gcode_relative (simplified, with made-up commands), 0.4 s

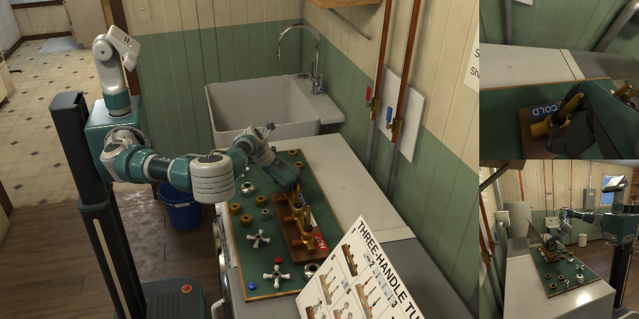R 546 -131 86, 15 21 -97, 78 -62 -1, 17, tips 18 24 107, 18 67 108, 6 44 65, -10 42 57, -22 42 53. Base. Camera 296 -1163 903, 8 83 -55, 99 -13 -6

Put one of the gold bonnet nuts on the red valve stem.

G91 G1 X0.0 Y-0.2 Z5.0 A0.0 B0.0 C0.0 S19.9
M100 (thumb) 0.0 1.9 0.0
M100 (middle) 0.0 0.2 5.3
M100 (ring) 0.1 0.7 3.6
M100 (little) 0.5 -1.7 3.9
